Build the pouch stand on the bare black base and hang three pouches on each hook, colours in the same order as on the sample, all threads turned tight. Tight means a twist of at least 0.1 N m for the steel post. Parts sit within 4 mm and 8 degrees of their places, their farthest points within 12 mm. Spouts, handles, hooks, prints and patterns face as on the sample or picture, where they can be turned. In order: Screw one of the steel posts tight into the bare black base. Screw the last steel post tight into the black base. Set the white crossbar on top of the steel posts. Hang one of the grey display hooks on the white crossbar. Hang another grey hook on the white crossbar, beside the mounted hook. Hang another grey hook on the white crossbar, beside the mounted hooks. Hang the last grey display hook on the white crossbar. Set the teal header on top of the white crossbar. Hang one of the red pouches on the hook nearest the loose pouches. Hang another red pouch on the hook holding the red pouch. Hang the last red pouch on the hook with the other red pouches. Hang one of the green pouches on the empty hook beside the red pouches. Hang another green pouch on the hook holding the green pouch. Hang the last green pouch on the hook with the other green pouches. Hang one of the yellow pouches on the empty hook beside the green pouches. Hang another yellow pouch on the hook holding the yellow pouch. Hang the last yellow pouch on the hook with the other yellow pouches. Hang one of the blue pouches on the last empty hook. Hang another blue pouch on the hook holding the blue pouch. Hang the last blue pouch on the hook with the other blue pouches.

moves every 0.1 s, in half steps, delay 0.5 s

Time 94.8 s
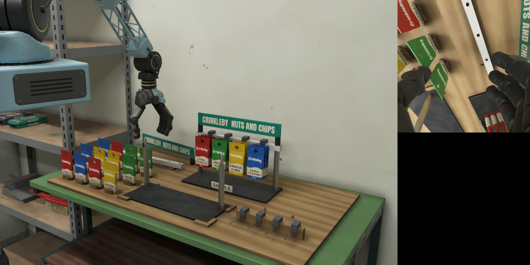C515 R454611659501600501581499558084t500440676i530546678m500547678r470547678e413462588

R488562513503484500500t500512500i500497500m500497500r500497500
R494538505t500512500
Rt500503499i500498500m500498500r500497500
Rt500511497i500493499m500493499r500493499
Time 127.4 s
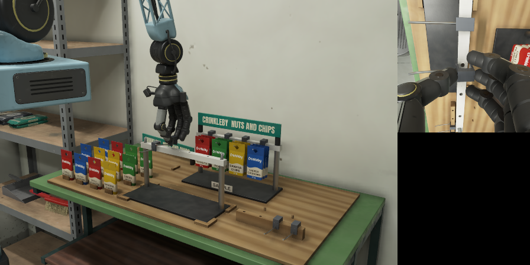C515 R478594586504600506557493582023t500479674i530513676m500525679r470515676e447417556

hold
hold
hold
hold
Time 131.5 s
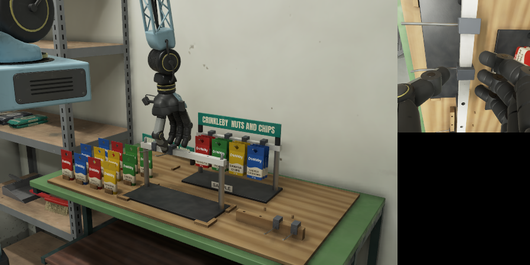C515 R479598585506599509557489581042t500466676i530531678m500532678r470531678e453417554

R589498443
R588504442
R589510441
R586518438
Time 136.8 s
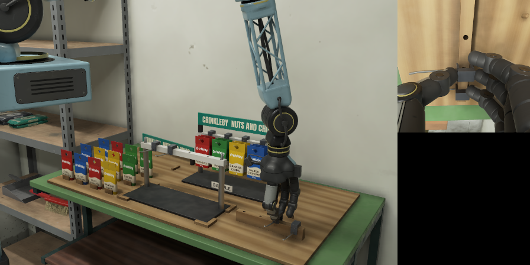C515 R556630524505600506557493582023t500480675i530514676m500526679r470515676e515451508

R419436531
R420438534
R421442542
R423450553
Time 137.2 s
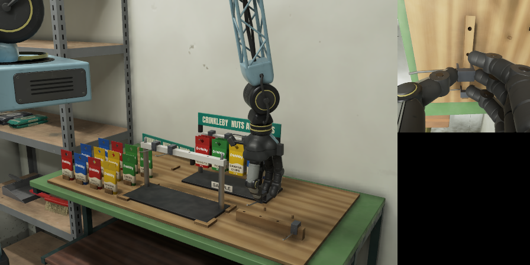C515 R541616529505600506557492582023t500480675i530514676m500526679r470515676e505435513

R427462568
R431472579
R437480588499500502500
R441486590
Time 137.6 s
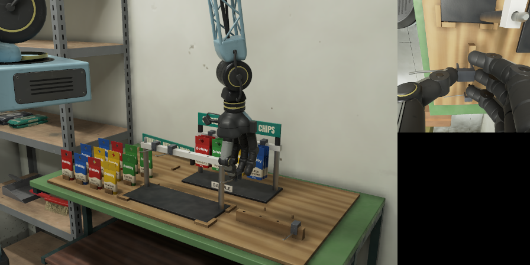C515 R523602536505600506557492582023t500480675i530514676m500526679r470515676e491420519

R444490593e423500573
R446494589
R455504574
R468514551
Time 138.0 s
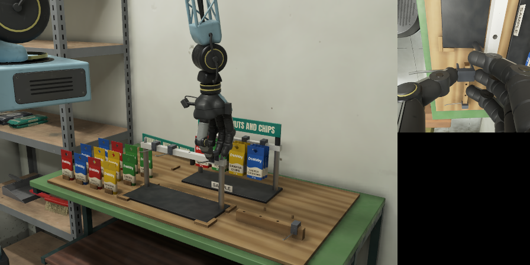C515 R508594551505600506557493582023t500480675i530514676m500526679r470515676e476414532

R484512526
R495506507
hold
hold
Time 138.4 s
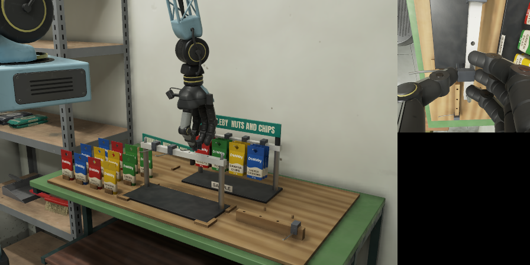C515 R496592571504600505557493582023t500480675i530514676m500526679r470515676e461415546

R500506497504498498500
R497514493505498496500
R500514493
R500512497
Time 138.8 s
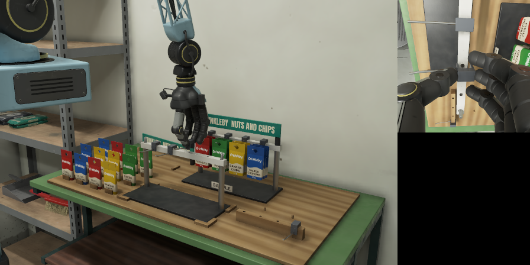C515 R493595576504600505557493582023t500480675i530514676m500526679r470515676e460417549

hold
R500502500
hold
Rt500506498m500486496
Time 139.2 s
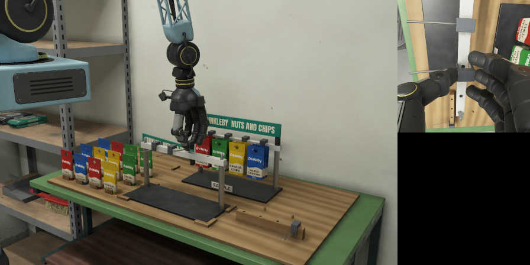C515 R493597575506600508557490582023t500480675i530514676m500526679r470515676e463418547

hold
R500504500
R500508500
R500510500
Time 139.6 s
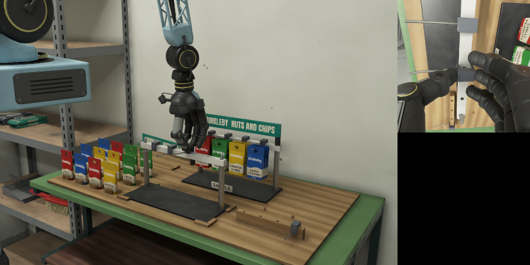C515 R493598575506600508557490582023t500480675i530514676m500526679r470515676e464419548

R500512500
R500512500
R501510498
R500508497
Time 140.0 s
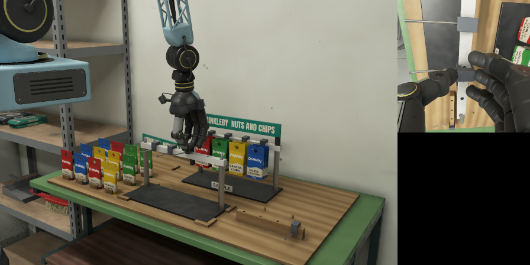C515 R493598575506600508557490582023t500479675i530514676m500525679r470515676e464419548

R498508499
hold
R498498499
hold
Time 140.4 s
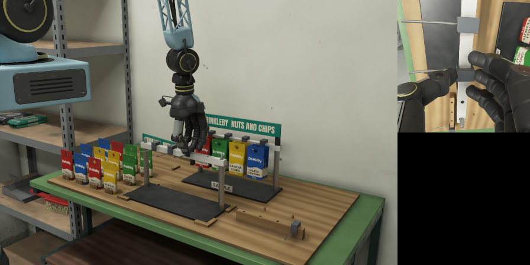C515 R493601575506600508557490582023t500479675i530514676m500525679r470515676e466421549

R500500500
hold
hold
hold
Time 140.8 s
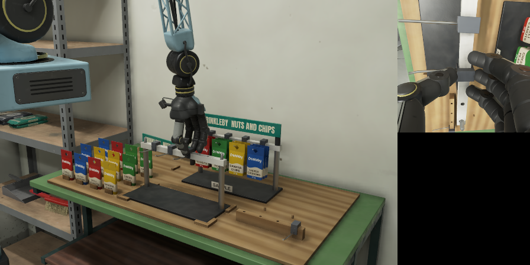C515 R493601575506600508557490582023t500479675i530514676m500525679r470515676e466422548

Rt500504499m500492498
R498500499t500501500m500499500
Rt500499500i500501500m500501500r500501500
hold
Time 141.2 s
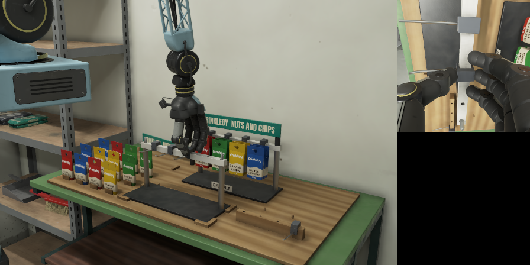C515 R493601575506600508557490582023t500479675i530514676m500525679r470515676e466422548

Rt500499500i500502500m500500499r500502500
Rt500499500i500502500m500501500r500502500
Rt500495499i500505500m500504499r500505500
Rt500491500i500512501m500508499r500511501
Rt500491501i500513502m500506500r500512502
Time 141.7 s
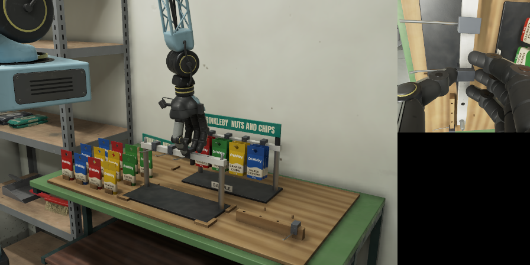C515 R493601575506600508557490582026t500478675i530515676m500527679r470516676e466422549

Rt500493501i500510502m500502500
Ri500506501m500499500r500505501
Rm500498500r500503500
hold
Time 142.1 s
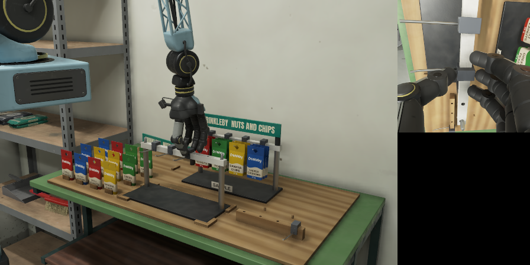C515 R493602575506600508557490582034t500474675i530520676m500530678r470521676e466422549

hold
hold
hold
R504474498
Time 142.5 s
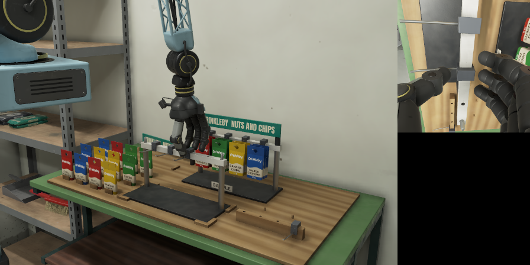C515 R493602575506600508557490582042t500467676i530531678m500532678r470531678e466422549

R512454494m500499500
R539466476
R566492459
R585506450
R588508445
R585506445
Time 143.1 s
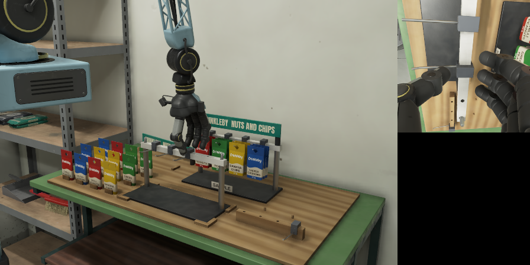C515 R494597575506600508556490582041t500467676i530531678m500532678r470531678e464418546

R585506445
R585510446
R584516444499500502500
R581520442
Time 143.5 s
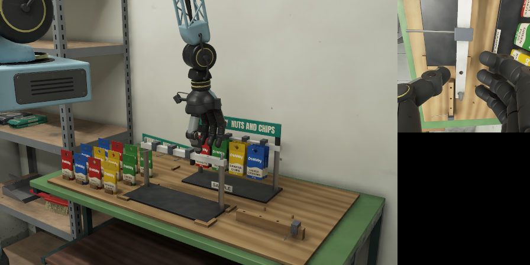C515 R510596564506600508557491582041t500467676i530531678m500531678r470531678e475418537

R577526440
R573534439498500499500
R570540437
R567544437e552546461
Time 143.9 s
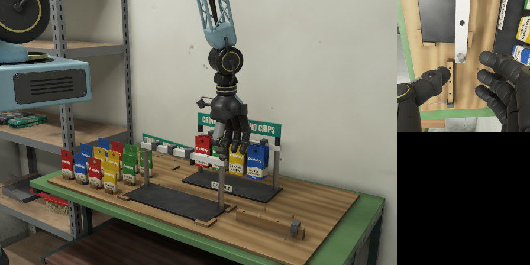C515 R528598553505600507556491582041t500467676i530531678m500531678r470531678e488422527

R565546436500500500500e551550460
R564546438
R566548439
R566548439
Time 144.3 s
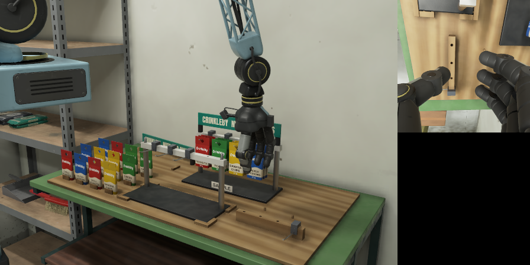C515 R546607538505600506556492582041t500467676i530531678m500531678r470531678e500431518

R559550441
R542550459
R525550476498500499500
R511530491
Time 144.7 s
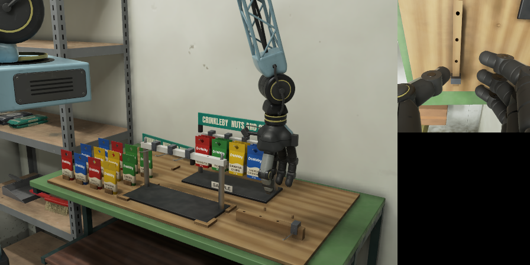C515 R559616526504600506556493582041t500467676i530531678m500531678r470531678e510442508

R503510500
hold
hold
R500512500
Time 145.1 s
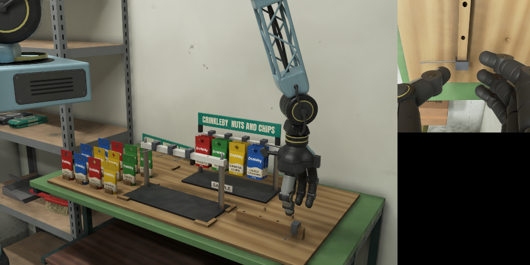C515 R569627516504600506556493582041t500467676i530531678m500531678r470531678e518454502

R500526500
R498530499
R498526499
R497526500
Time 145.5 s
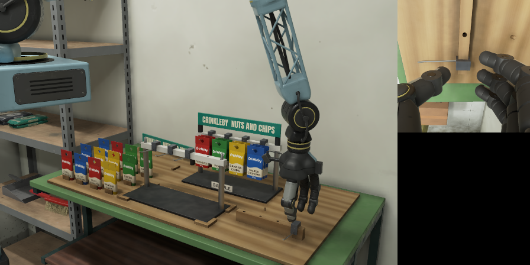C515 R569628516504600505556493582041t500467676i530531678m500531678r470531678e518455502

R499524502
R500514500
hold
R500500500
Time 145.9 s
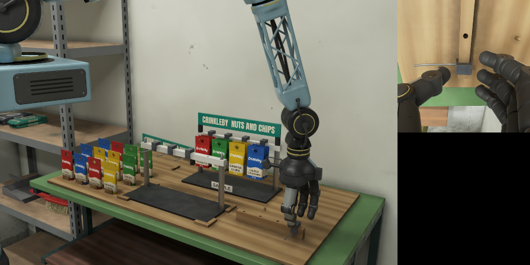C515 R569634516504600505556493582041t500467676i530531678m500531678r470531678e520460502

R500500500t500502500i500499500m500498500r500499500
R500500500500502500500t500505500i500495500m500494500r500495500
Rt500509500i500492500m500491500r500492500
Rt500510500i500490500m500495500r500489500
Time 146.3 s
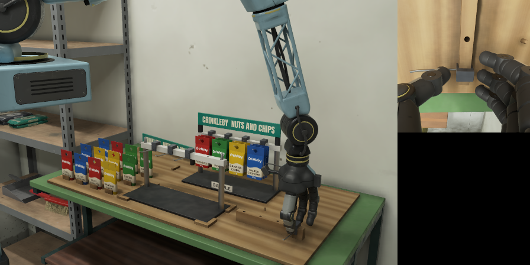C515 R569637516504600505556493582041t500467676i530531678m500531678r470531678e521463502

Rt500505500i500496500m500494500r500495500
Rt500505500i500496500m500500499r500495500
Rt500502499i500500499m500497499r500500499
Rt500506497i500498499m500495498r500498499
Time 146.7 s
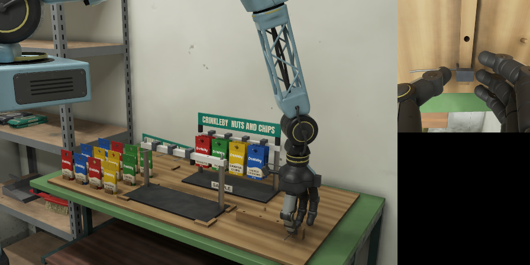C515 R569637516504600505557493582032t500471676i530527678m500526678r470527678e521463502

Rt500510496i500496499m500492498r500497499
Rr500496499
Rm500491497
Ri500498499m500489497
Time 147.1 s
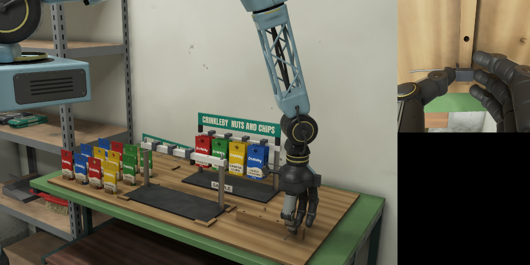C515 R569637516504600505557493582025t500477676i530521678m500525678r470520678e521463502

Rt500508498r500498500
hold
Ri500499500
R500496500
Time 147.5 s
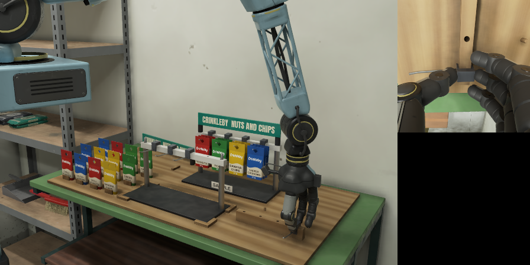C515 R569637516504600505557493582023t500479675i530517676m500526679r470517676e521463502

R500474500
R497450505
R480440518t500508497i500499500m500487497r500499500
R461440531
R447440543
R441438549
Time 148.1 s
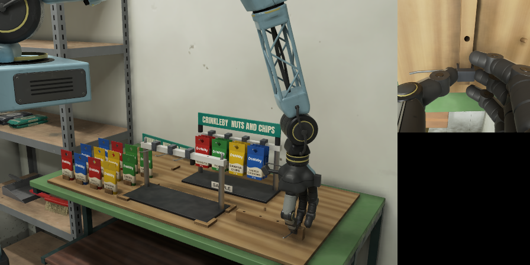C515 R569634516505600505557493582023t500480675i530516676m500526679r470515676e520461502

R437438551
R437438551
R437438551
R437438551
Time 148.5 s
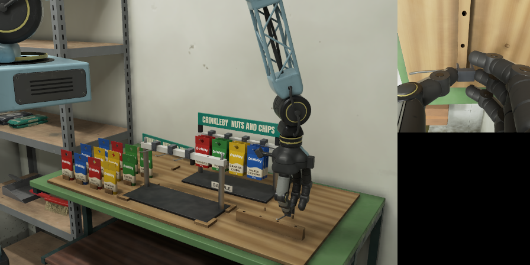C515 R562622522505600506557493582023t500480675i530515676m500526679r470515676e514447506

R436438552
R436438552e436444538
R434442554e433448538
R433448556e433454538
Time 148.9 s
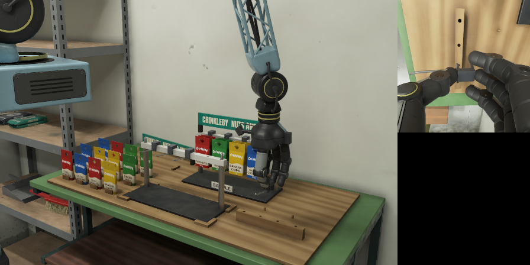C515 R548609533505600506557493582023t500480675i530515676m500526679r470515676e503433514

R428460559e435464542
R423474560e438474546
R421492562e445488549
R424508561m500486496e454500551
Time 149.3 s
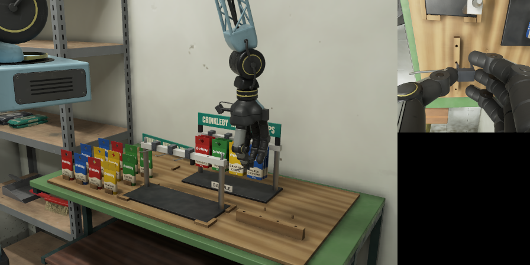C515 R532594546505600506557493582023t500480675i530515676m500526679r470515676e489420522

R440522550e470512545
R458528534e488520533
R480520515e498514516
R495506504502500501500e502504504
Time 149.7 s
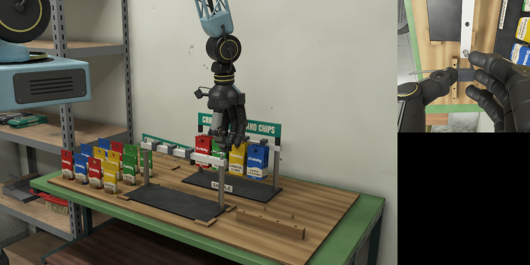C515 R517590557505600505557493582023t500480675i530515676m500526679r470515676e476414532

hold
hold
R500510497504500498500
R498516496506502495500
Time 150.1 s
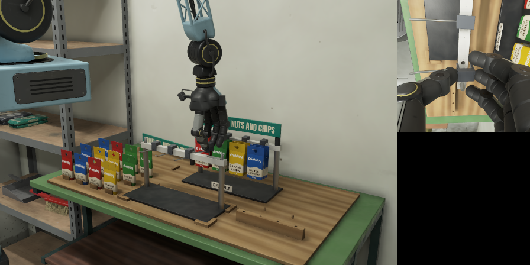C515 R508594565505600505557493582023t500480675i530515676m500526679r470515676e471417540

R499516494505502496500
R500512497
hold
R500502500
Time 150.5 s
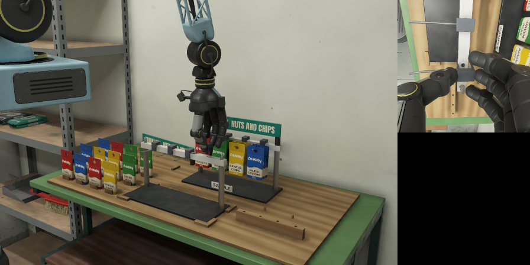C515 R508595565505600507557492582023t500480675i530515676m500526679r470515676e473417539

hold
hold
R500502500
R500506500
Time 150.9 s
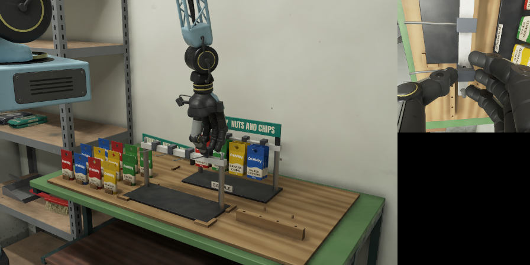C515 R507598565507599509558489581023t500480675i530515676m500526679r470515676e476419537

R500510500
R500512500
R500510500
R500510500
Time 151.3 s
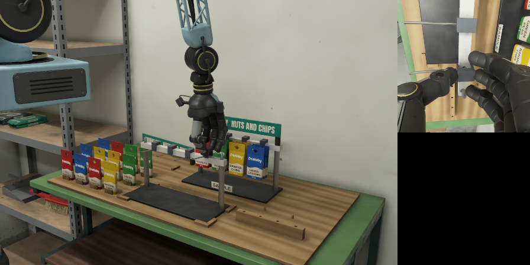C515 R507598565507599509558489581023t500480675i530515676m500526679r470515676e476419537

R500510500
R500510500
R500508500t500507498m500485495
R498498499
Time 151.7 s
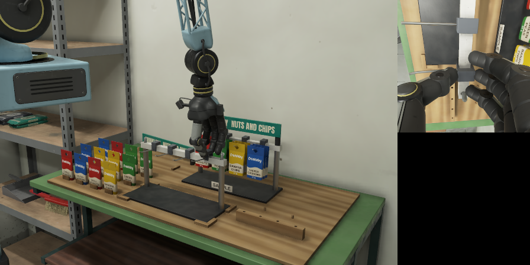C515 R507600565507599509558489581023t500480675i530515676m500526679r470515676e477421538

hold
R500500500
hold
hold
